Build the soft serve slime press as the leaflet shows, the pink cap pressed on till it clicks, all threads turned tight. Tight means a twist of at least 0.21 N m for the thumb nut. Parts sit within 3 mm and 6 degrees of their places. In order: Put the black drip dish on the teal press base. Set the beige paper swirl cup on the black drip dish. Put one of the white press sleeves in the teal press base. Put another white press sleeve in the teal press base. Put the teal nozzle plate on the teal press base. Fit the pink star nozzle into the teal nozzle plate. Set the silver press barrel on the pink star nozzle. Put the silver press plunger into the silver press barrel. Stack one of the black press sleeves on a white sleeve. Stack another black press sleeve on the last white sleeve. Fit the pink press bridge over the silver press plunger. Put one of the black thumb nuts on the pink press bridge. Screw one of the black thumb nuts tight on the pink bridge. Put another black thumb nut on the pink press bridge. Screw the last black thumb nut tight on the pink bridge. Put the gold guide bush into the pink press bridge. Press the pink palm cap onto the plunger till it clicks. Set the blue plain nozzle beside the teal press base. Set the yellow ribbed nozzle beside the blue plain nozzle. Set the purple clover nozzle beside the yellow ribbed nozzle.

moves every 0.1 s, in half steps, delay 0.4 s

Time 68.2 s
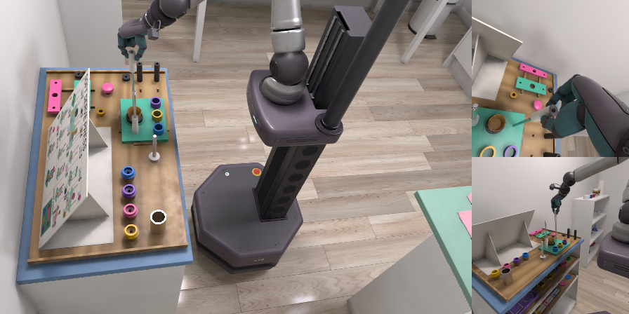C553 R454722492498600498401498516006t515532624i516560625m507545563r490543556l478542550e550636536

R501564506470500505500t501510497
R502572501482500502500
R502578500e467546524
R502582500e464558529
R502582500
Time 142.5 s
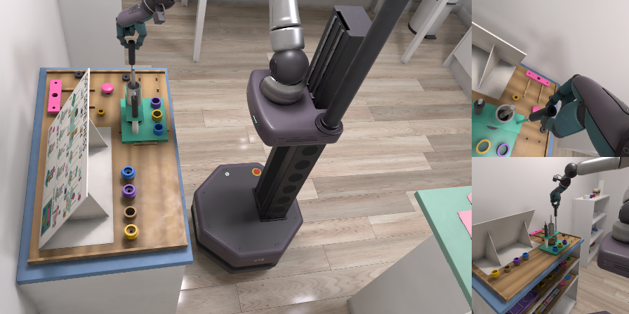C553 R453711492500600500400500498006t515531624i516559625m507545563r490543556l478542551e551646548

R502510500
R502512500
R502512500
R502512500
R504512499
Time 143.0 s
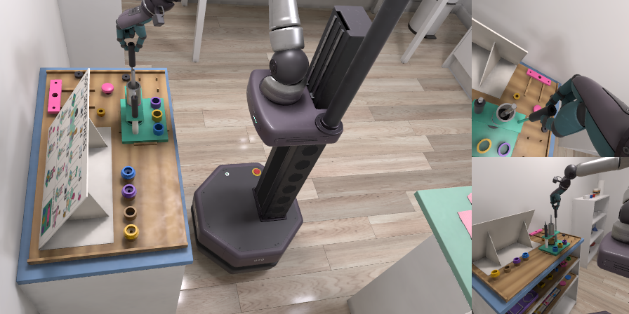C553 R453713492501600499400501498006t516532624i516560625m507545563r490543556l478542551e551646548

R504512499
R502510500
hold
hold
hold
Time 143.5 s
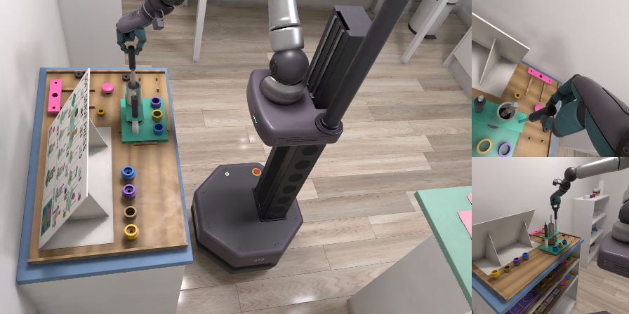C553 R453716492501600499400501498005t516532624i515561625m507545563r490543556l478542551e550647548

R504512501498500500500
R502526501494500499500t501512496i502487495e495518515
R503544503484500500500t501511496i502487496e497538530
R501554504475500500500i502488496e500554543
R503564505467500500500t502511497e504568550
R504568507467500500500i502489496e504574550
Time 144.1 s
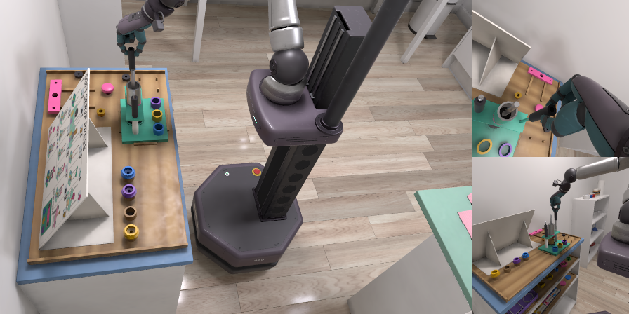C553 R453717492501600499400501498005t516532624i515561625m507545563r490543556l478542551e550647548

R503564505475500500500t502510497e498558535
R502556501i502490497e493536520
R502542500e489518507
R501530498e490510502
R501516498e494506501
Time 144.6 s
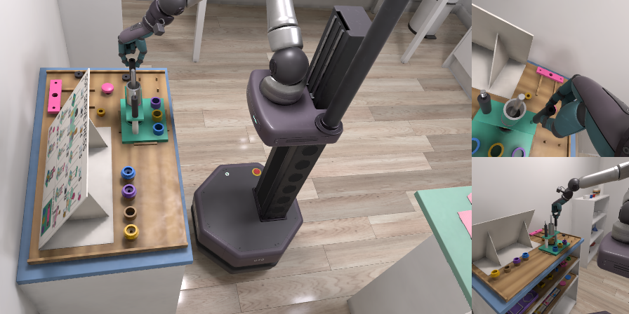C553 R453730492502598481400501498006t516531624i516560625m507545563r490543556l478542551e549659557

hold
hold
R502500500
hold
hold
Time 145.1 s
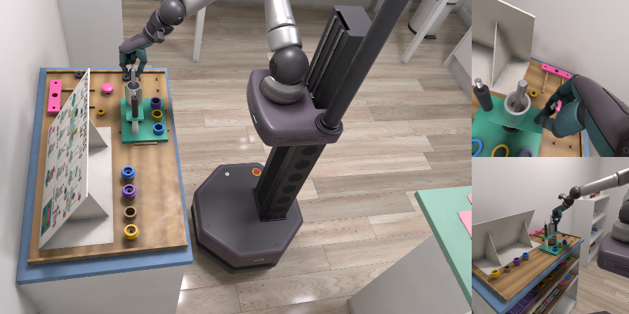C553 R453739492502597475400501497006t516531624i516560625m507545563r490543556l478542551e548664560

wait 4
Rt501505499i500495499
Rt500499500i500499500
Rt500498500i500502500
Rt500496500i500504500
Rt500493500i500509500m500500502r500499502l500499501
Ri499508500m500497504r500496504l501497503
Rt499497501m500498508r500499505l500499504
Rm500499507r500499503l500499503
Rm500501506r500500506l501500506
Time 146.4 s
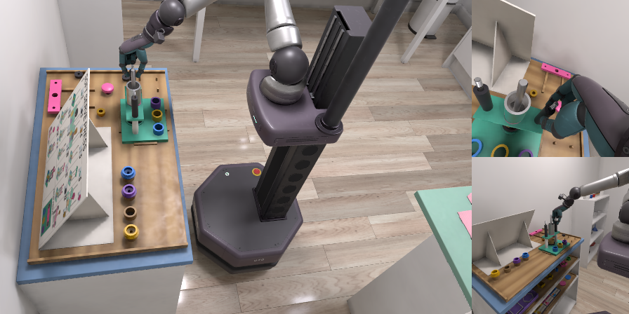C553 R453739492502597475400501498010t516529624i516562626m507545563r490543556l478542551e548664560

hold
R501490498r500500505
R501476498m499500502r500500502l500500501
R502456500
R504440499
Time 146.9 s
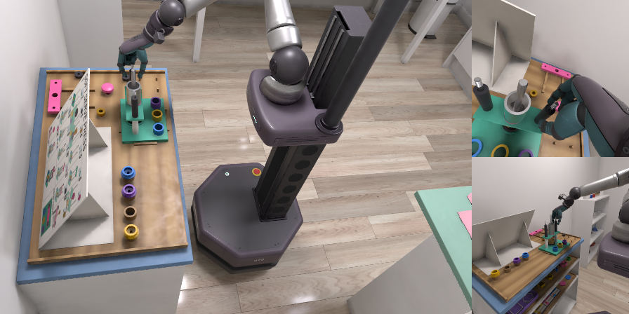C553 R453739492502597475400501498018t515524625i515570626m507543571r490541561l478540556e548664560

R504436499e518486496
R502440500e514490499
R501454498e508494498
R501474498
hold
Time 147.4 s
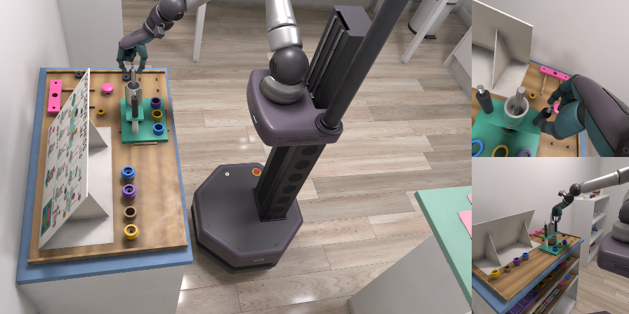C553 R453733492502597475400501498018t515524625i515571626m506543574r490540566l479539559e550662559

hold
hold
hold
Rt500496500i500505501m500500504
Rt500485501i502516502m499502520
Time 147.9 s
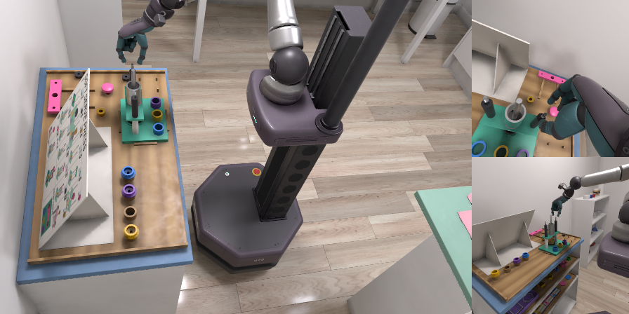C553 R453725492502597475400501498018t515524625i515571626m506543574r490540566l479539559e552660559

Rt500473500i505527500m499523542
Rt500469498i504526498m499556545
Rt500477497i503520497m501555530
Ri505510498m501542509
Ri504504499m501518500
hold
R500496500t500505501i501494501m500494499
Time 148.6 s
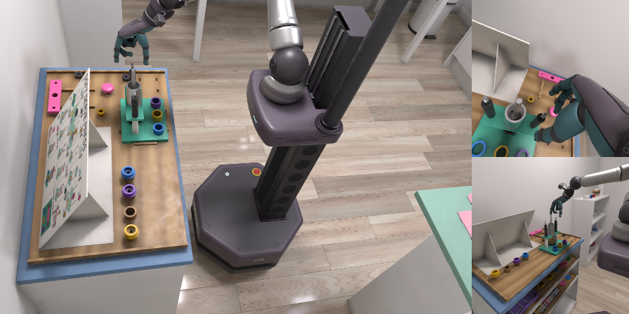C553 R453725492502597475400501498065t515499626i519596626m505563616r490540566l479539559e552660559

R485490499502500500500t500512501i500488501m500489500
R465482498504498501500t500515501i500487501m500488500
R437488496506496501500t500513500i500489500m501487500e445508486
R417498497509494502500t500512500i500489500m501488500e426520483
R403514499509494502500t500506500i500489500m500488500e412528478
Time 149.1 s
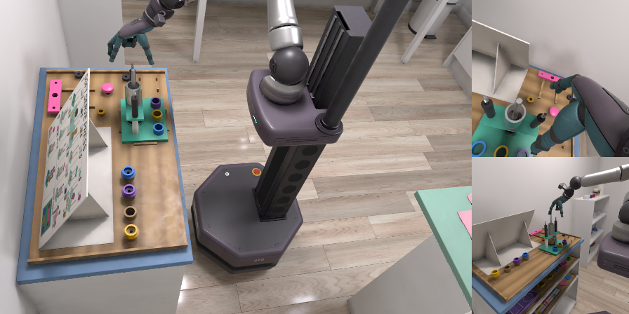C553 R453725492502597475400501498096t515489623i524604625m506604625r490540566l479539559e552660559

R397524498509494502500t500507500i500496500m500495500e409534472
R397532498509494502500t500505500i500496500m500496500e408538469
R397538498509494504500t500505500i500499500m500499500e412542466
R399544498511494504500t500502500i500498500e413546461
R401548497511494504500t500503500i500498500m500497500e416552458
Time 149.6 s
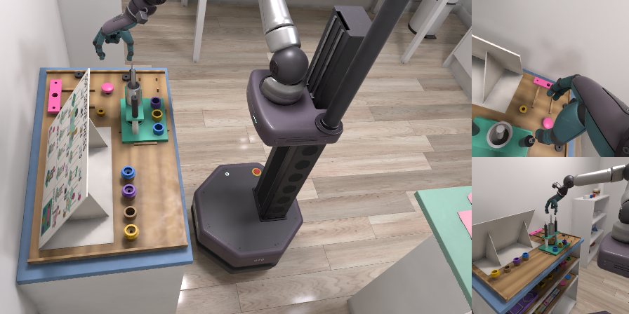C553 R439724492502598480400501494061t515508624i524584626m507584625r490540566l479539559e539663555

R404554496511494504500t500499500i500499500m500499500
R407560498509494504500t500499500
R413568498509494504500t500499500m500501500
R418574499509494504500
R426580499511494504500e440570448
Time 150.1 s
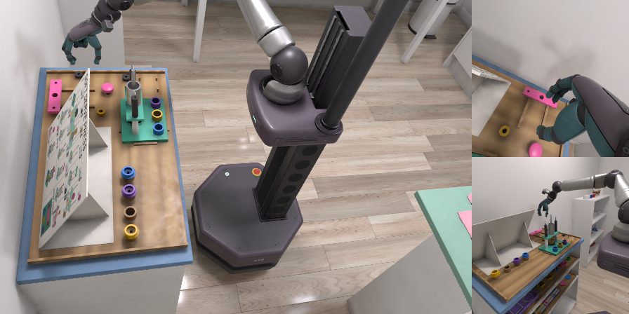C553 R416733492502599487401501489052t515514624i524581626m506580625r490540566l479539559e519673548

R436584499509494504500
R452588499509494502500
R467586500509494502500
R481572498
R492554500505498503500
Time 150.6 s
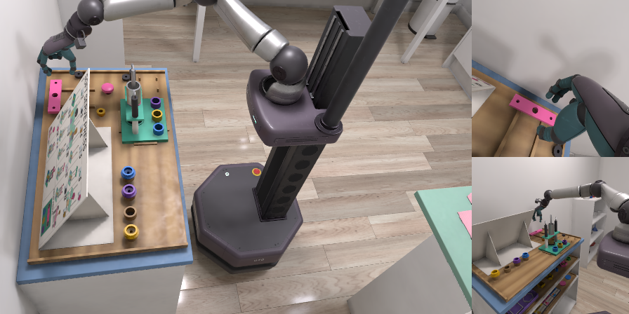C553 R396749492501600494401500484052t515513624i524580626m506580625r490540566l479539559e503686536

R498532499
Rm500504500
Rm500505500
hold
Rm500506500
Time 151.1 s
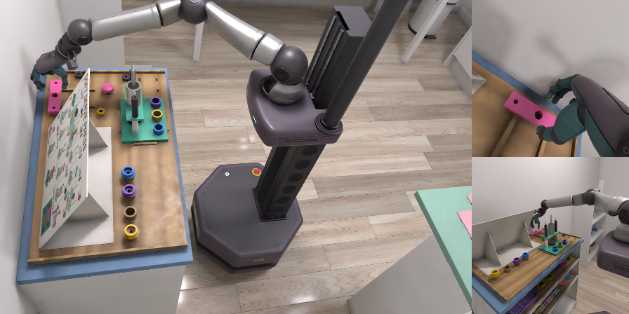C553 R389766492500600500402500481051t515513624i524580626m506577625r490540566l479539559e497697529

R500502498m500507500
R500514498e492520494
R498530499m500507500
R498540499m500507500
R498538499m500508500
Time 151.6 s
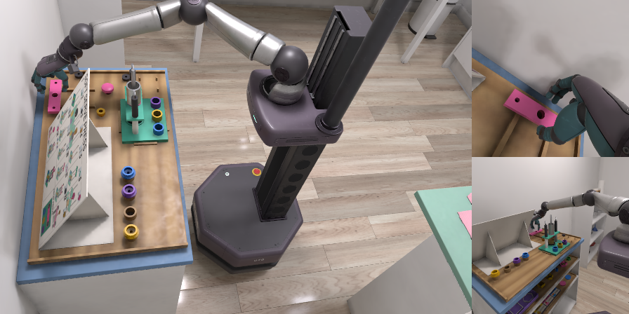C553 R389768492499600500402499481051t515513624i524580626m506578625r490540566l479539559e497698529

R498526499
Rm500508499
R497504497m500508499
Rm500509499
hold
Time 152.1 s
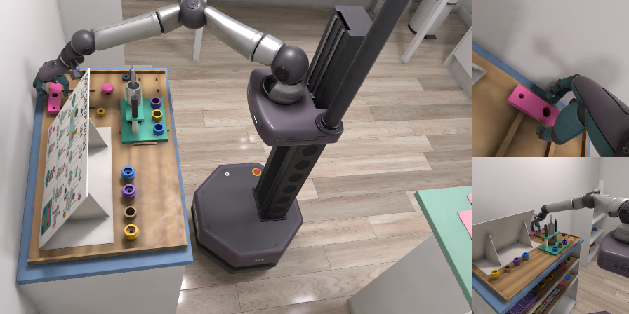C553 R389775492498600500402498481051t515513624i524580626m506579626r490540566l479539559e497702529

Rt500505500i500495500m500499500
R495500495m500497500
Rt500505500i500495500m500496500
R497500495t500504500i500494500m500496501
Rt500504500i500494500m500496501
Rt500504500i500494500m500496500
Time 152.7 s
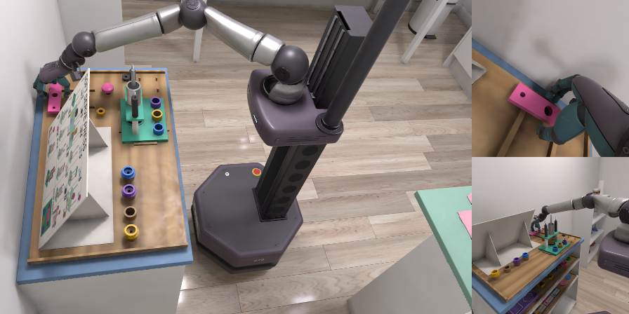C553 R389776492497600500402497481050t515514624i524579626m506579625r490540566l479539559e497702530

Rt500499500i500494500m500495500
Ri500494500m500499500
Rt500505499i500497499m500498499
Rt502519496i499494498m500494497r500500498l500500498
Rt503529492i499490496m500489495r500500497
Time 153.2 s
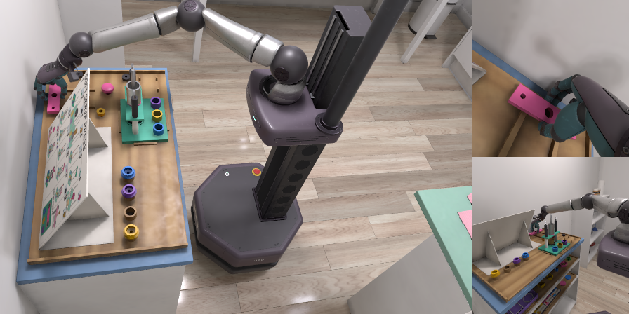C553 R387776491499600500402499481035t515520624i524570626m506569626r490540566l479539559e496703528

Rt503530491i498487496m500487495l501500497
R502494500i498486496m499486495r500500497
R502478500m499486495r500500497l501501498
R502458500l500500498
R504428499r500500497l500500498
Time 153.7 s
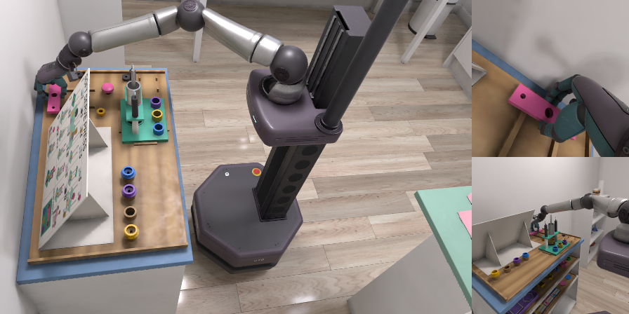C553 R388776491500600500402500481031t515522624i524567625m506567625r490540564l479539558e496703528

R504404499e505456505
R504384501r500501497l500501498e507450504
R502376500e506448499
R502372500e507444494
R502370500t502528492r499501498l500501498e506448490
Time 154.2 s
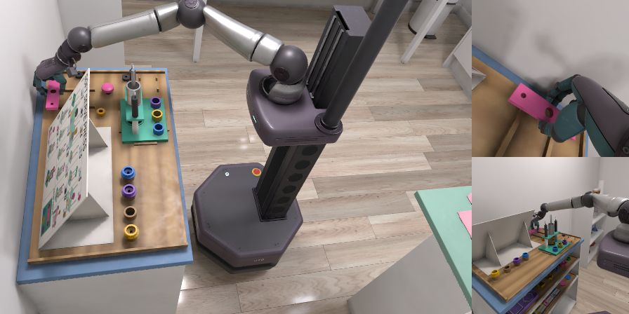C553 R388770491500600500402500481030t515522624i523567625m506567625r490540560l479540555e496699528

R504372499
R504372499
R503370497r500502499
R501370498
R502370500e495458462
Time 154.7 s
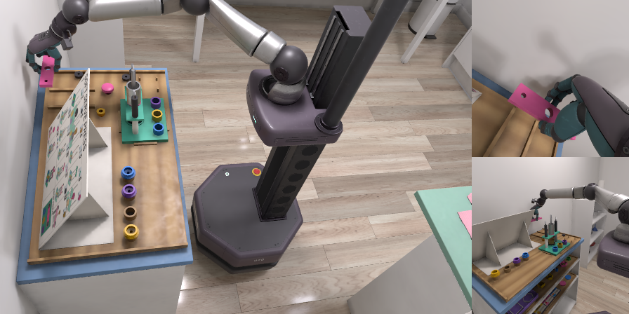C553 R388743492500600500402500481030t515522624i523567625m506567625r490541557l479541552e498687529

R508374498
R534394494
R565416487
R594446482e563446559
R614472477e576448570
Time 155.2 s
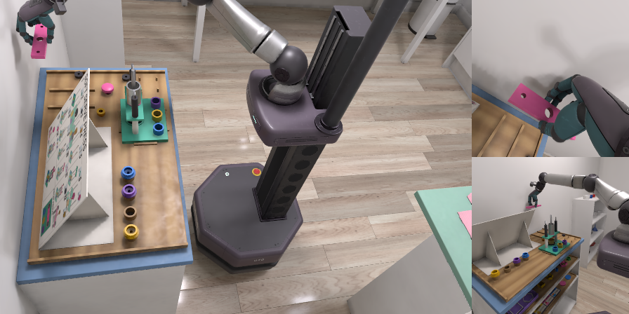C553 R388714491500600500402500481030t515522624i523567625m506567625r490543556l478541551e499675523

R623494475e583452571
R627504474e585454562
R627512474e584456552
R627516474e584460544
R625522474e583462536
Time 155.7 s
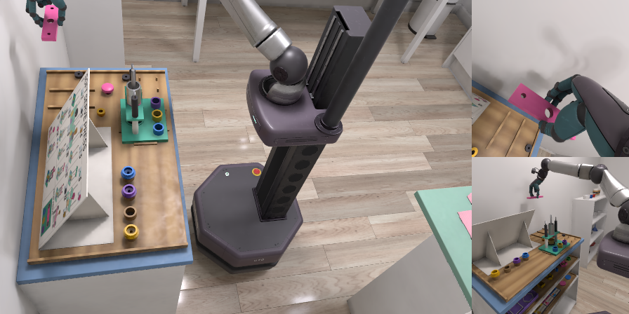C553 R402697488499600500402499481030t515522624i523567625m506567625r490543556l478541551e509663530

R625528474e581466530
R621536473e576470525
R617544474e571474520
R602556480e557482515
R583564484
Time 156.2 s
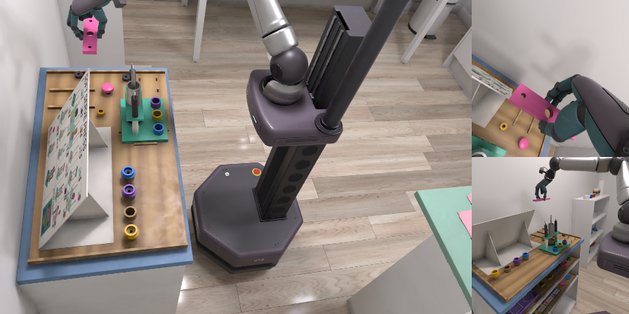C553 R429700483499600501402499481030t515522624i523567625m506567625r490543556l478541551e529653542

R551562490
R525550494500500498500
R508530498
hold
hold
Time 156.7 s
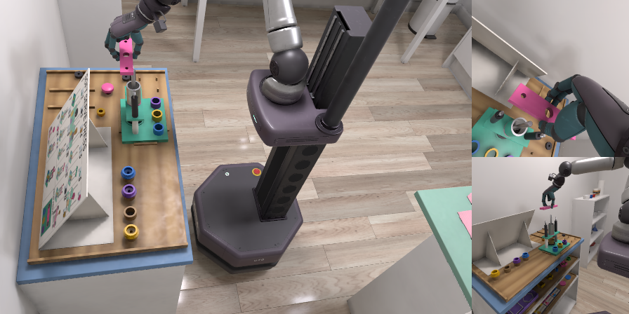C553 R453710478499600500402499481030t515522624i523567625m506567625r490543556l478541551e544647546

hold
hold
hold
R502502500500498502500
R504506499501498504500
R506510499501498504500
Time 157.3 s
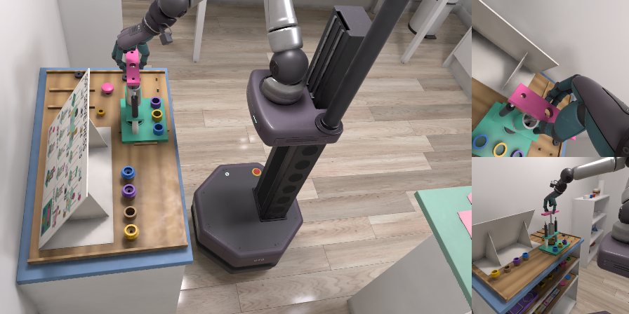C553 R456717477500600500402500481030t515522624i523567625m506567625r490543556l478541551e544647546

R506512499503498503500
R504512499
R502512500
R502512501
R502512501e495508505
R502512500
